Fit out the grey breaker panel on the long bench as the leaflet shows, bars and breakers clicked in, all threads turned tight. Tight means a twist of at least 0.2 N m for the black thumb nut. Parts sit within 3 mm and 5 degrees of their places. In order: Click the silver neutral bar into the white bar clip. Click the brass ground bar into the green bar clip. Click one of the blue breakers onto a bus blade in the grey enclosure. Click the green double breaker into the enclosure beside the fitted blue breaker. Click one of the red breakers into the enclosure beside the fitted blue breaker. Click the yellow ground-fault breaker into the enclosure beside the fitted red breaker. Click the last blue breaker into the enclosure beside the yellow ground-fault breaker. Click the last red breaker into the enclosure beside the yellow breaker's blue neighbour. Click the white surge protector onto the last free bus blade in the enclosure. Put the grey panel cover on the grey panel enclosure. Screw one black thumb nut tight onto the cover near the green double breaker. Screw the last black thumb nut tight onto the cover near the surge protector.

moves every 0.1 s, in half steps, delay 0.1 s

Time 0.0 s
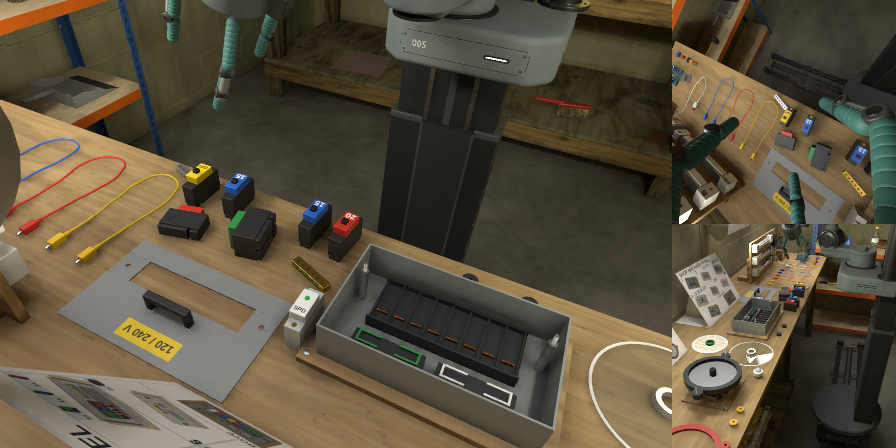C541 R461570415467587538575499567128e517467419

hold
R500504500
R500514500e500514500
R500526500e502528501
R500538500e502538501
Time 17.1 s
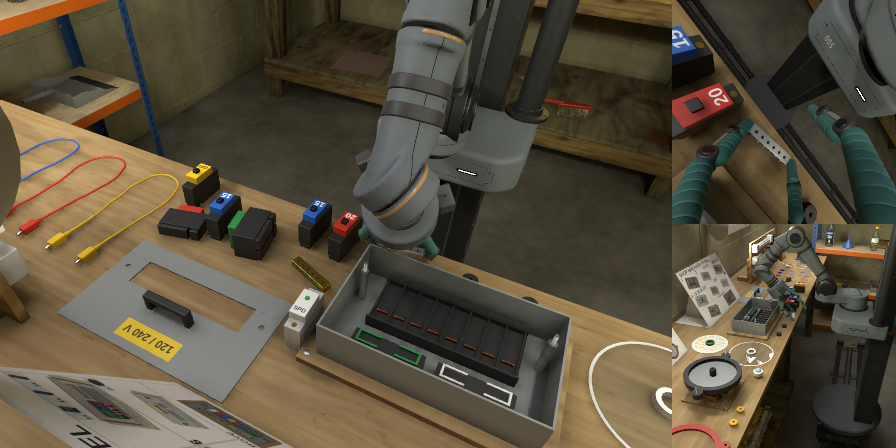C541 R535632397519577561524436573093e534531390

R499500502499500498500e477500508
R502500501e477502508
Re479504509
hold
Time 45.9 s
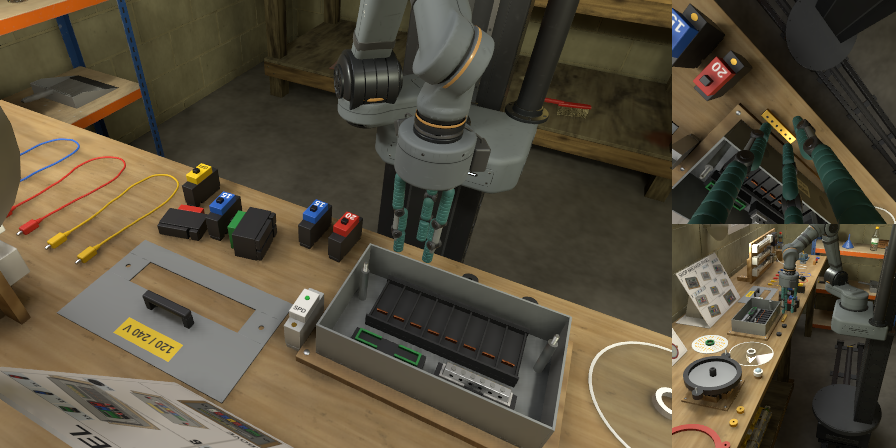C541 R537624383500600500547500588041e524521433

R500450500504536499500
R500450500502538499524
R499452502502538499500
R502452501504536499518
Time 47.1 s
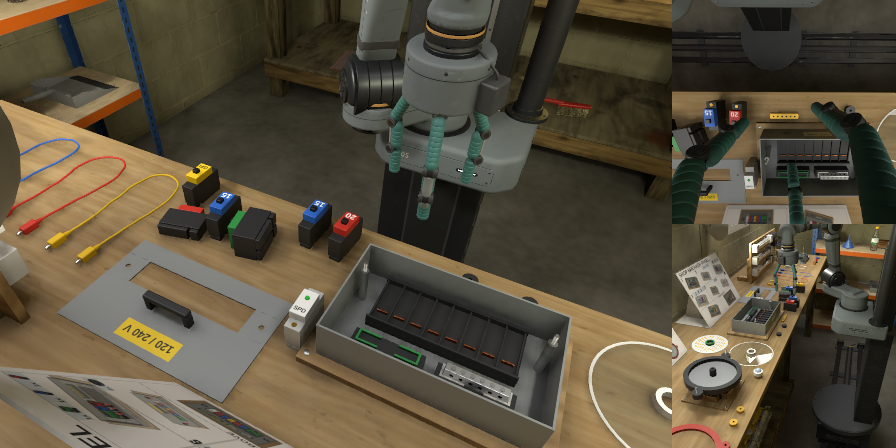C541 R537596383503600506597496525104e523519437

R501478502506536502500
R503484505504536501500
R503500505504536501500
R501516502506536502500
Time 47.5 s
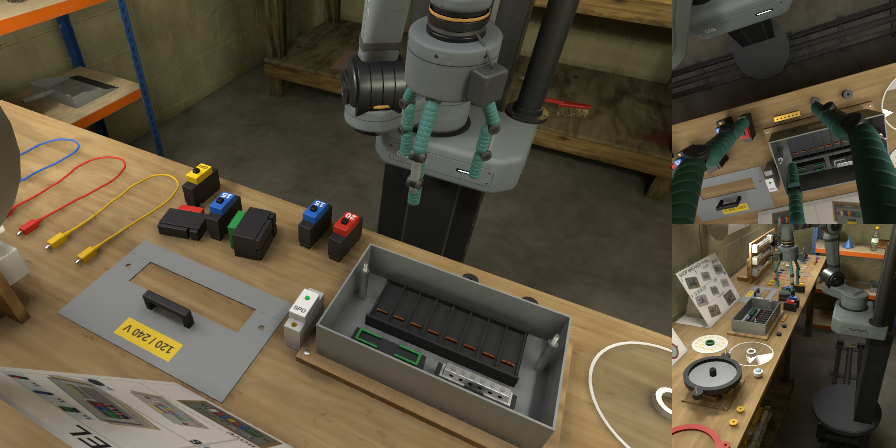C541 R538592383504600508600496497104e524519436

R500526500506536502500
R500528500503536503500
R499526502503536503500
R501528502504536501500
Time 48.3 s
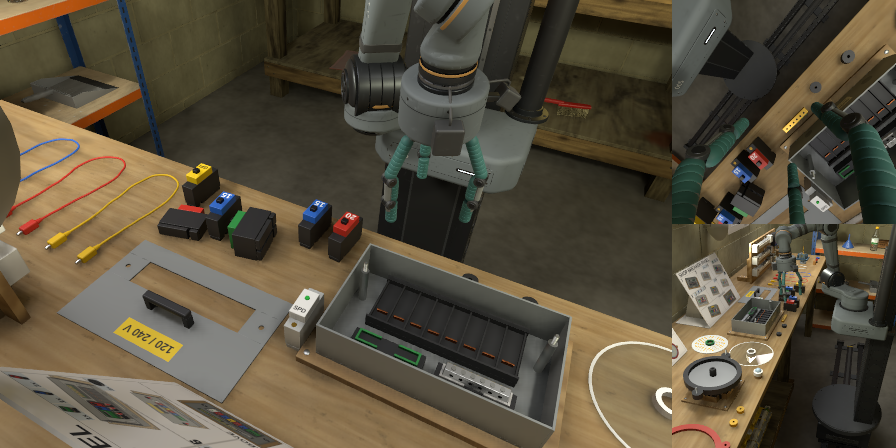C541 R538607384506599513583502445104e524520432

R500554500503536503500
R501554502503536503500e495512482
R502554501503536503500
R499550502503534503500
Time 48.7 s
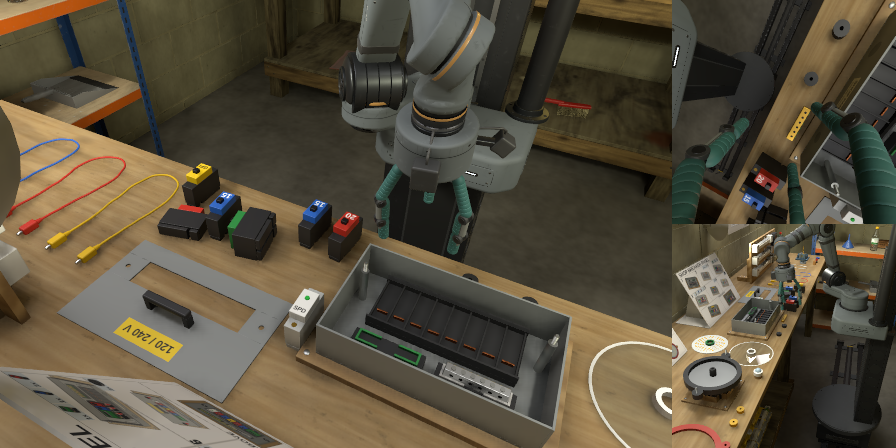C541 R538619384507599515565507425104e524522428

R500530500503522503500
R501510498
hold
hold
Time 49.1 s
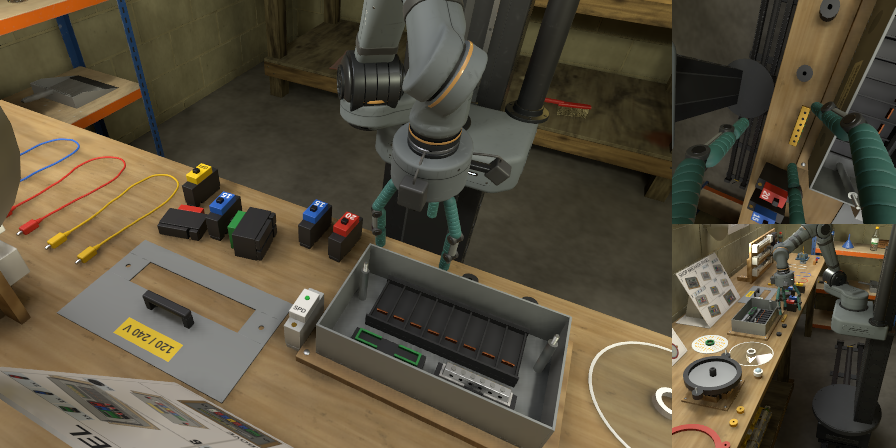C541 R538624384507598516554510417105e524523424

R500518500498498499500
R500536500
R501540502
R501536502
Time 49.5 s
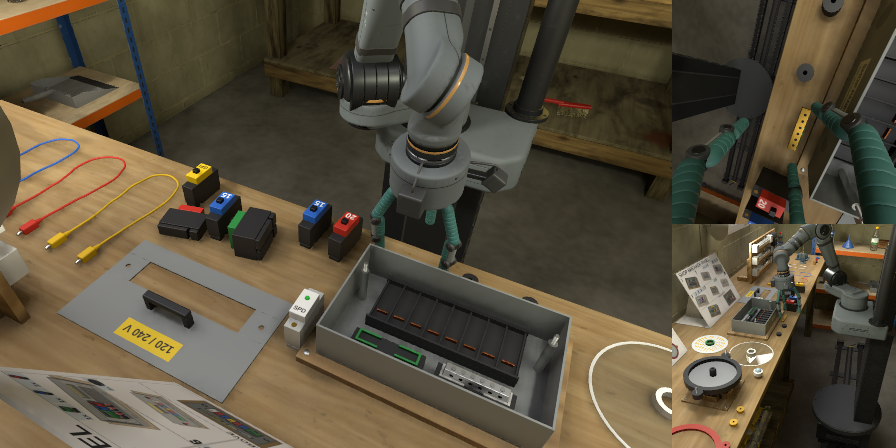C541 R538630384507599516555509417105e524525422

R503530505
R503522505
R501514502
R500508500
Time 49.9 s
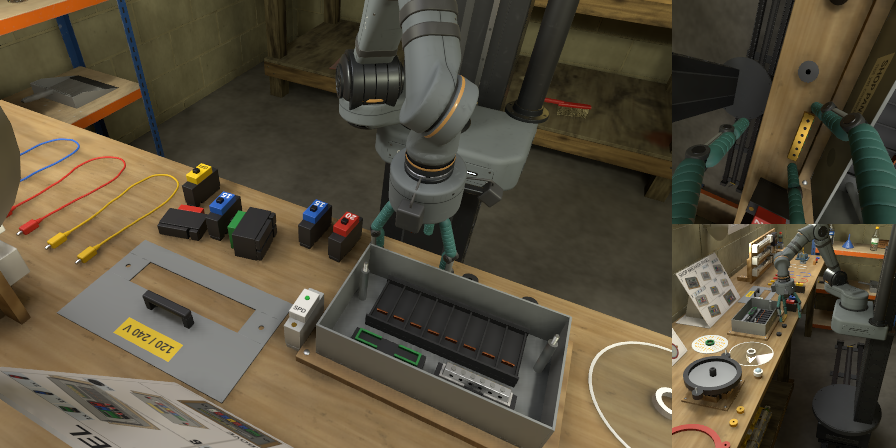C541 R539635385507599515555509417105e525526420

R500504500
hold
hold
R500500500500500500478
hold
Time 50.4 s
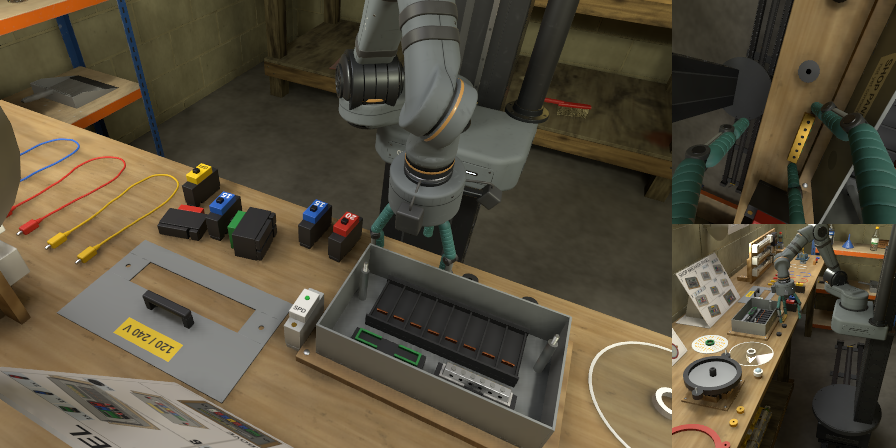C541 R539636385508599515555509417105e525526420

hold
hold
hold
hold
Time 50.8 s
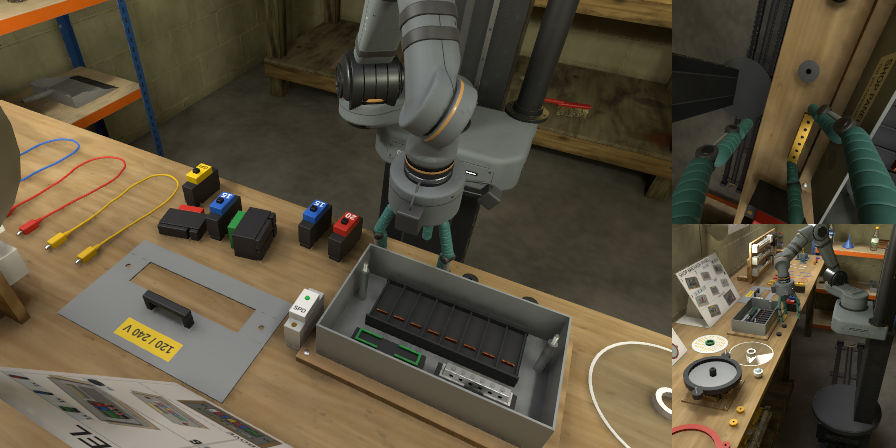C541 R539636385508599515555509417094e525526420

hold
hold
hold
hold
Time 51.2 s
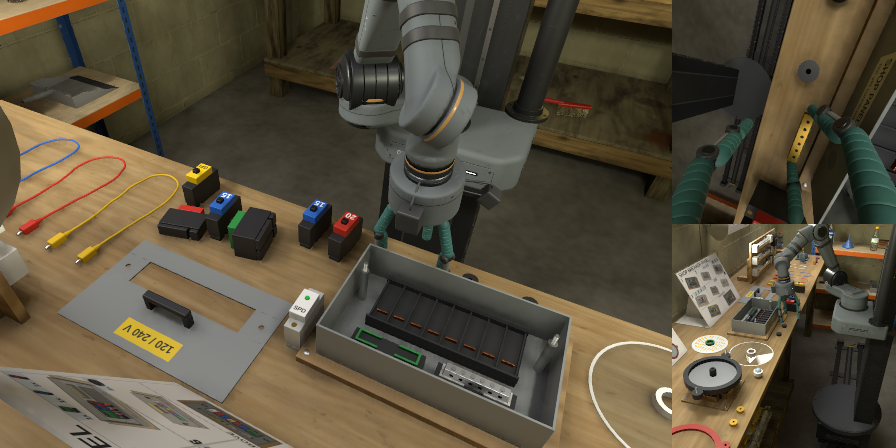C541 R539636385508599515555509417093e525526420

hold
Re505490495
hold
Re511488491
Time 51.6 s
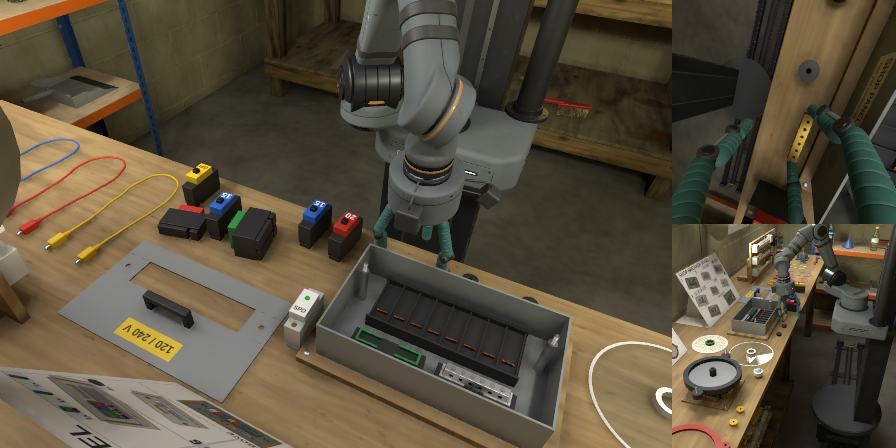C541 R539636385508599515555508417093e525525419

Re513486489
Re515488492
Re515490492
Re517492492
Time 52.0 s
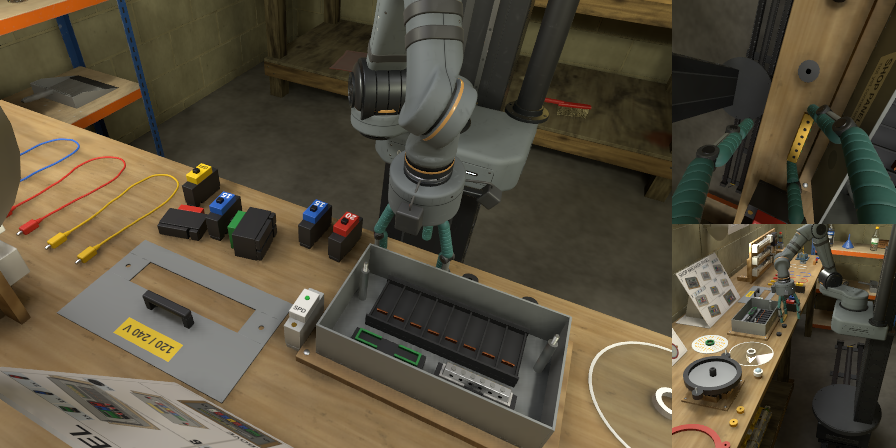C541 R539636385508599515555509417093e528523418

Re518492495
Re518494495
R498502499e521494493
Re522494494
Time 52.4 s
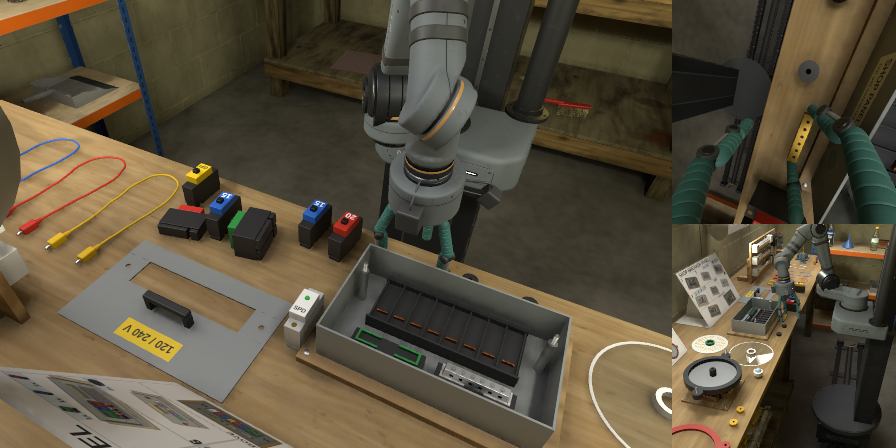C541 R539636385508599515555509417093e531521416

Re522496496
Re520496495
Re522498494
Re522498494
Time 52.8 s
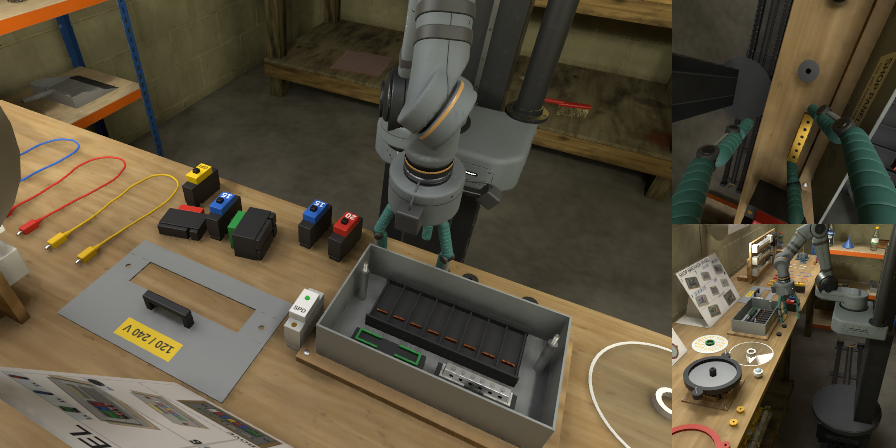C541 R539636385508599515555508417093e536520415

Re524498494
Re525498492
Re522500494
Re522500494
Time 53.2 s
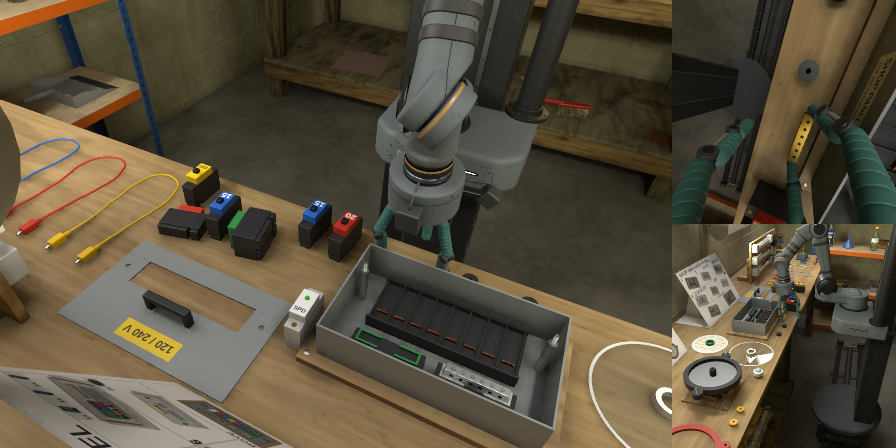C541 R539636385508599515555508417093e541520414

Re523502492
Re523502492
Re523502492
Re523502492
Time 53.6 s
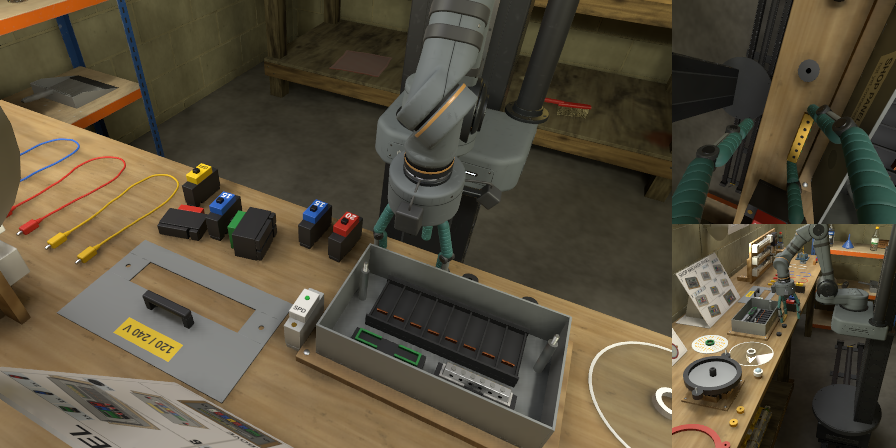C541 R539636385508599515555508417093e547520412

Re521504491
Re521504493
Re521504493
Re518506495
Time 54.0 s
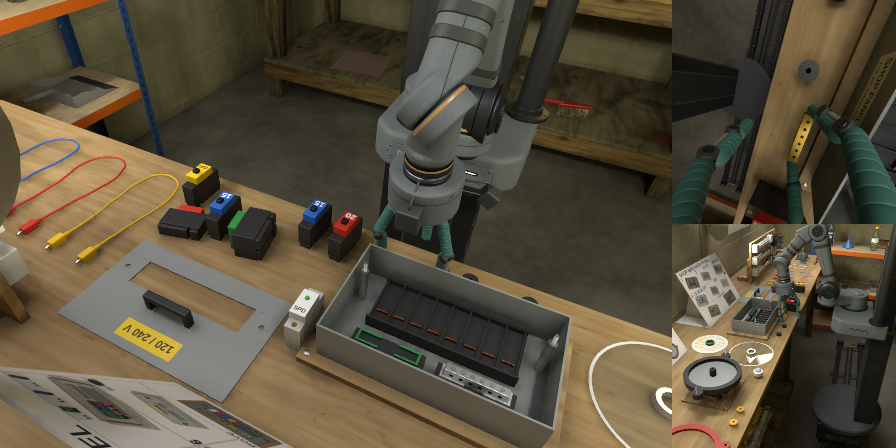C541 R539636385508599515555508417093e551521411

Re518506495
Re518508497
Re518508497
R500492500
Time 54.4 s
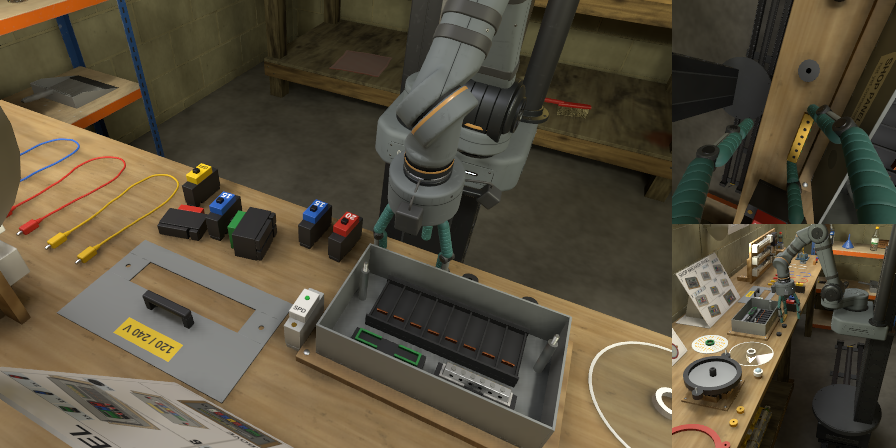C541 R539636385508599515555508417093e556522411

R500472500
R496448501495500503500
R492428506483500508500
R481428517473500513500
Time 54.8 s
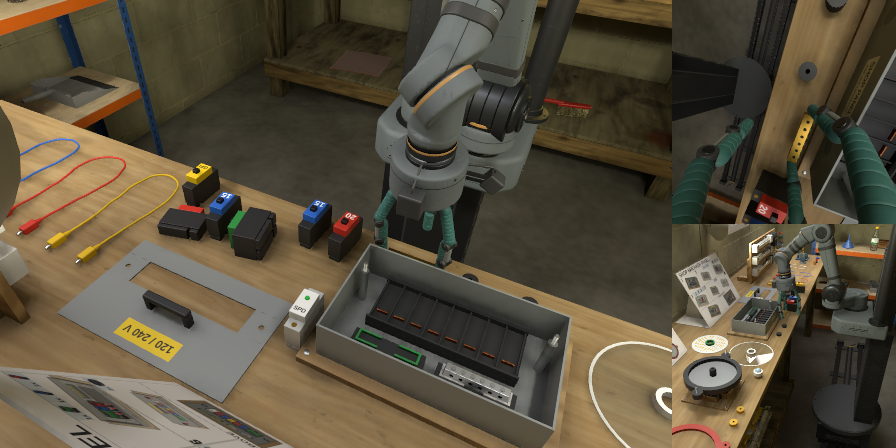C541 R538628385506599512555507417093e559521415

R457448536471500515500
R435474547473500513500e550498559
R424494552473502513500e541502526
R421506555475502516500e526500505
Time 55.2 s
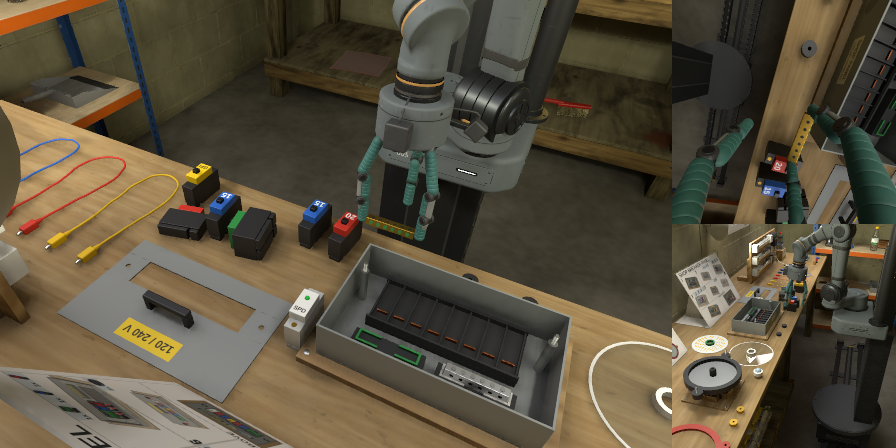C541 R528619393497599489555493417093e571518433

R419508554474500518500e502500492
R419510554475500516500e476500489
R416510556473500515500e451500499
R416508556473500515500
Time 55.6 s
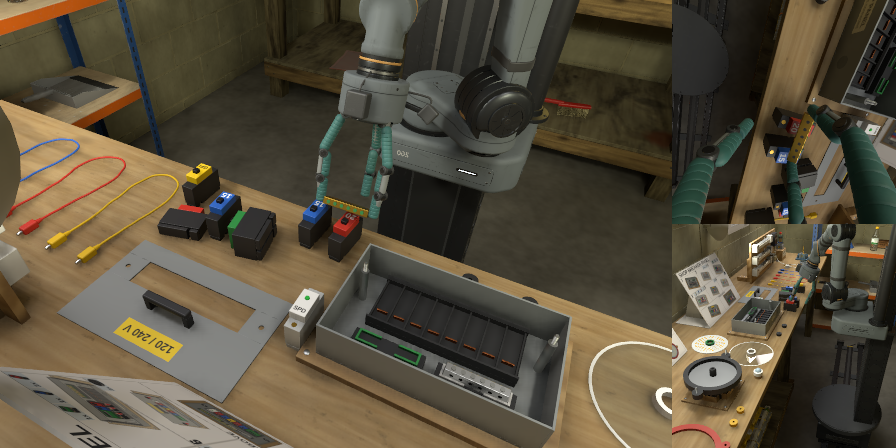C541 R511620405486594468556481419093e572518432

R416508556474500518500
R414508555474500518500e407514530
R415510553472500517500e392518539
R420520550473502515500e379526554
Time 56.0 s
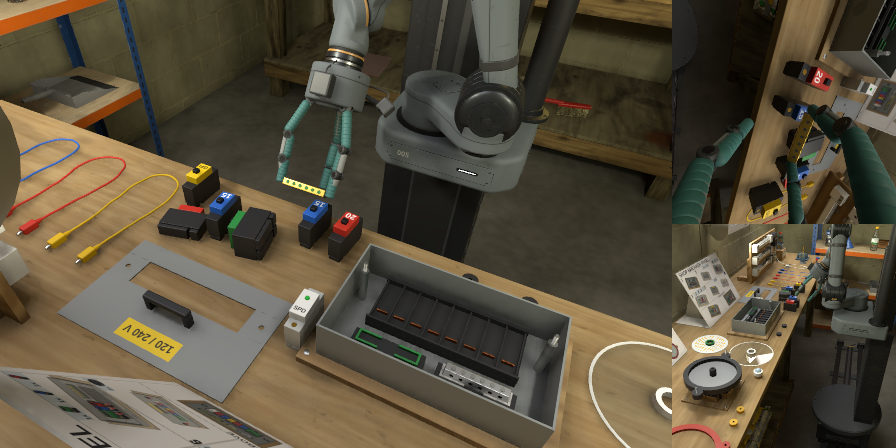C541 R493622416476583450559472424093e554520437

R430542543471500515500e371538578
R450566532470500517500e377558601
R473588515472500517500
R493582502478502513500
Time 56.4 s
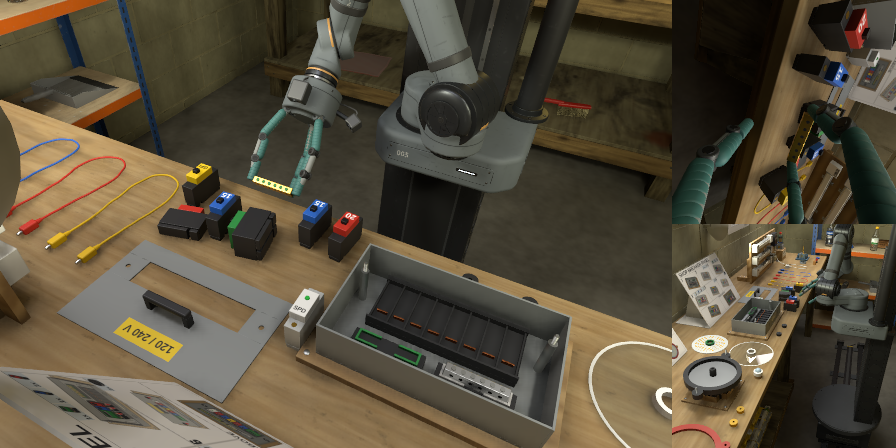C541 R480633424467566433562462432093e527528454

R503548497
R505518497
R503506497
R502506499502498501510
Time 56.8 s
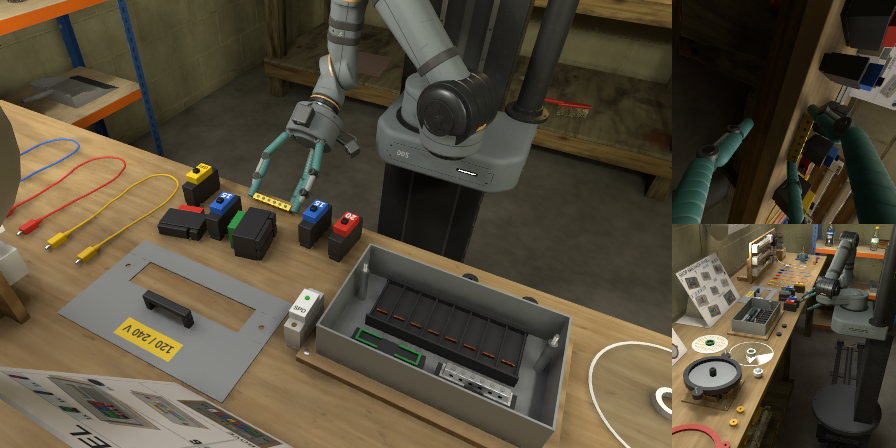C541 R479642424464560428563459434093e517541466

hold
hold
hold
hold
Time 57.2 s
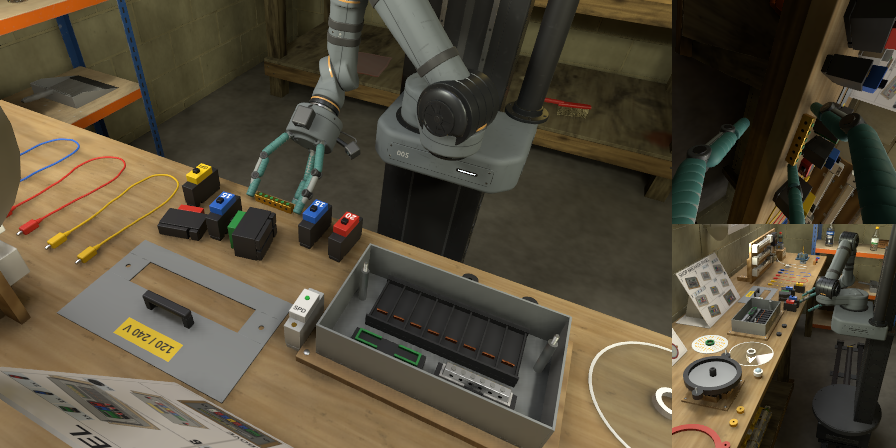C541 R480643424464560429564460434103e517541466

hold
R504484507
R508470515502500499488
R508464515512500493500
R506464508524498488476
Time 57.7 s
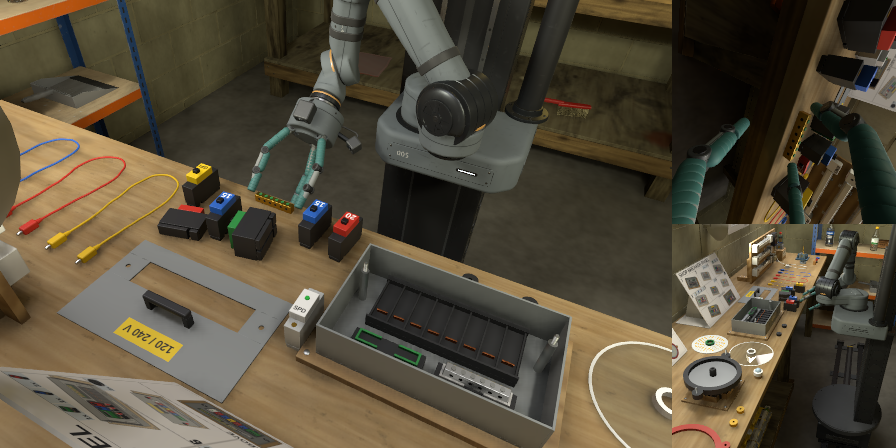C541 R480639426464561429564460434102e520538465

R505464504530498483500
R503462503531500484478
R501462502531500484500
R501464496530500483484
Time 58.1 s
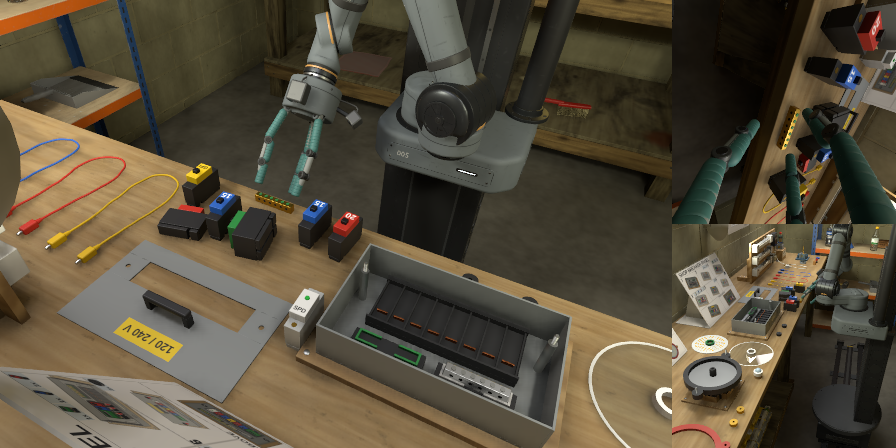C541 R481631428472577443560468427071e529525449

R497470489530500483500
R492474483531500484479
R488482476530500483500
R485494471529502485491
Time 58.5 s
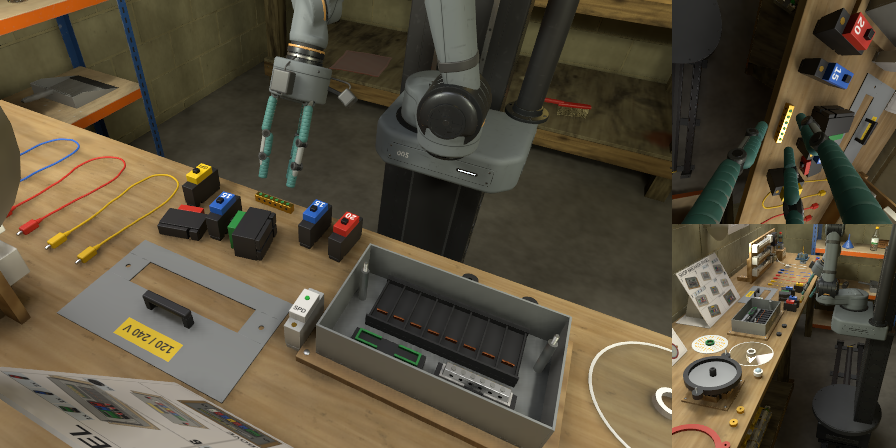C541 R481624426482592464557480421048e537520436

R483504470529502485500
R487514473531502486500
R492530483531502486500
R497540495528500487500
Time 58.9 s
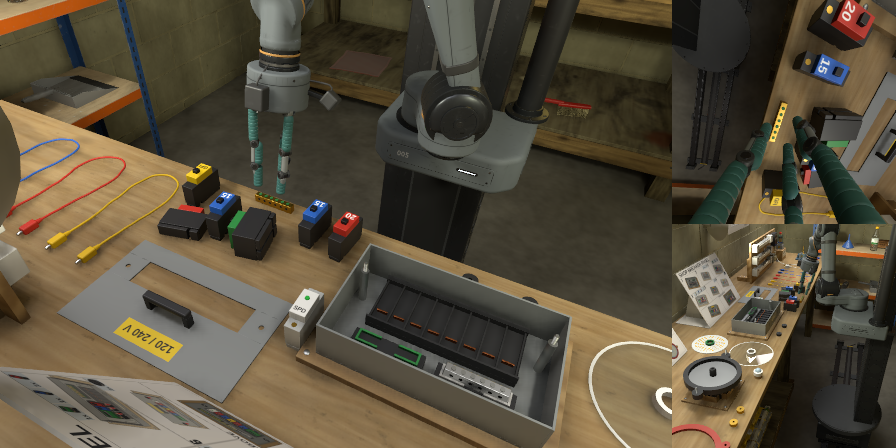C541 R477625420493599486555492417039e533521430

R499528502517500492500
R499510502
hold
R502500501500500500500
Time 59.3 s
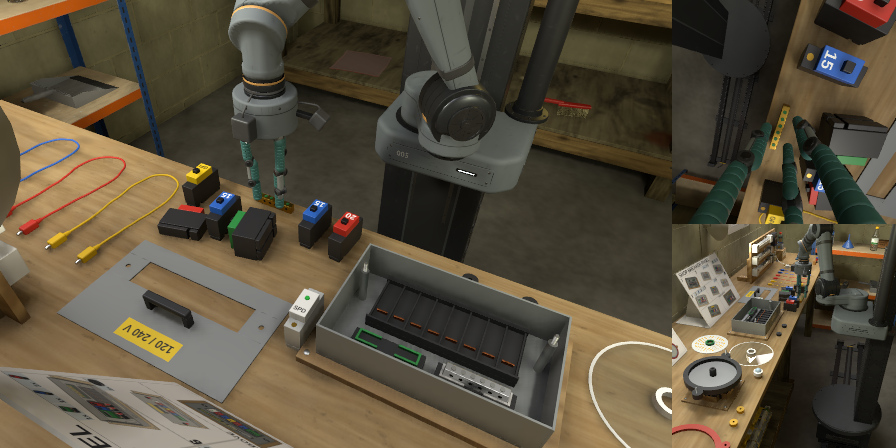C541 R477630419500600500555500417039e526524426

hold
hold
R497514503500502500500
R495526505500504500500
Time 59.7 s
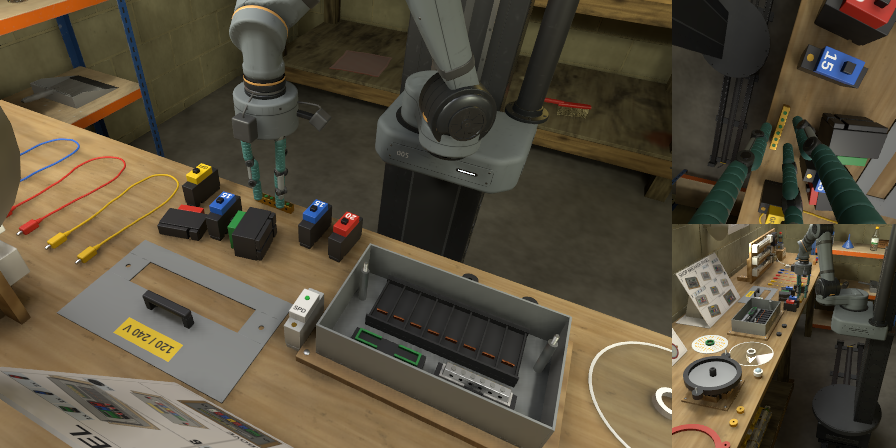C541 R477631419500600500555500417039e526524426

R495522503
R498512499
hold
hold
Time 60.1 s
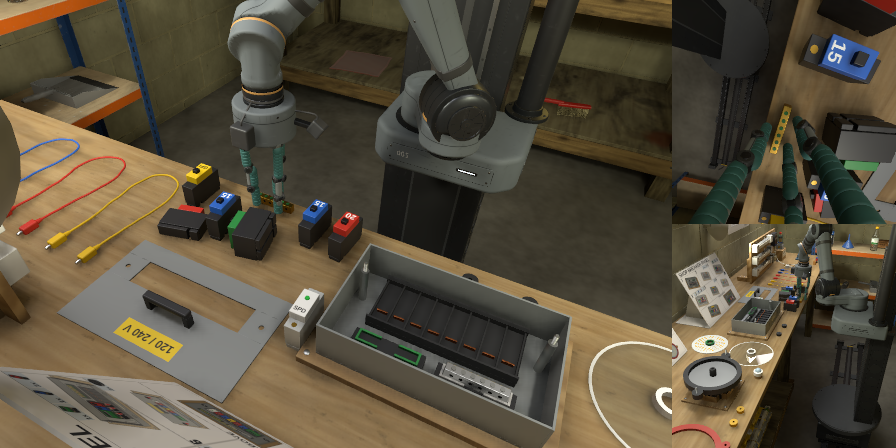C541 R476635420500600500554500416039e523525425

hold
R500500500500500500471
hold
hold
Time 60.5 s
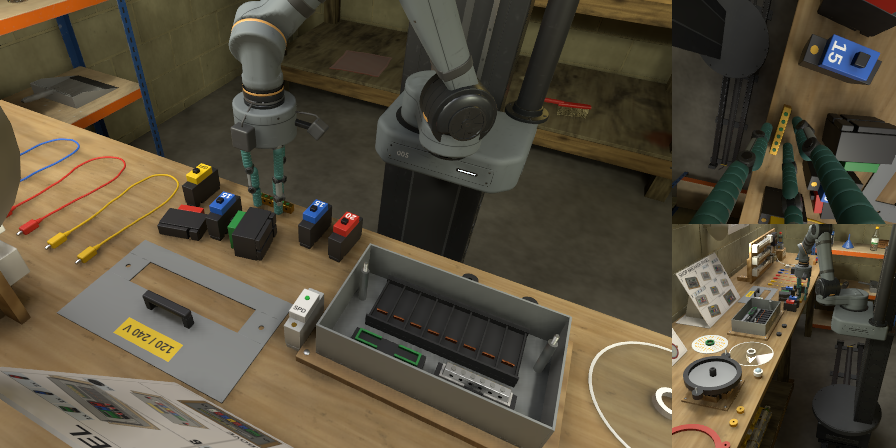C541 R476635419500600500554500416034e523525425

hold
hold
hold
hold
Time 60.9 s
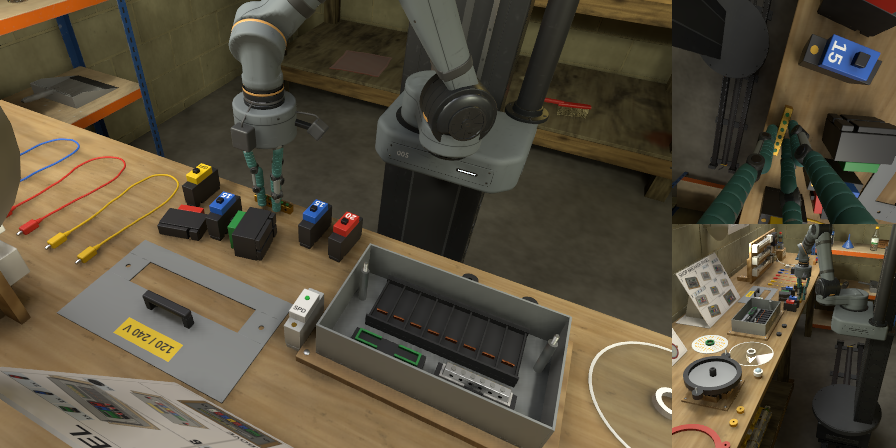C541 R476635419500600500554500416020e523525425

hold
hold
hold
R500476500
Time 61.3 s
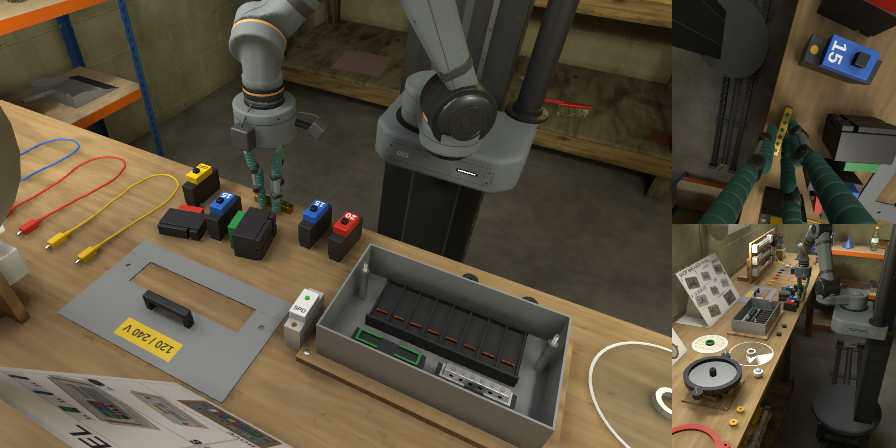C541 R476635419500600500554500416020e523525425

R501448502
R501418502
R503400497
R512398480
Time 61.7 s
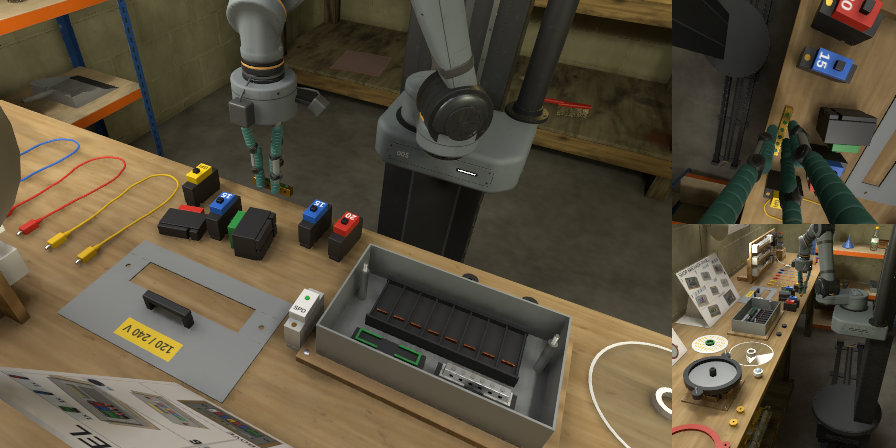C541 R476622420500600500554500416020e528522426

R523412461
R537444433
R549476412
R556494401
